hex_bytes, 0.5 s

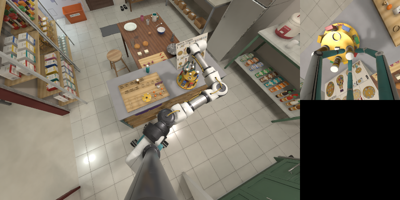R 380 854 675, 0 100 3, -70 -2 71, 39, tips 0 -26 199, 22 13 199, -22 13 199. Base. Head -50 68. Camera 1040, 0 93 37, 100 0 0

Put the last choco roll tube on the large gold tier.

AA3A3567880880C7D4C038007EE80780C8058067F4806807800800800800800
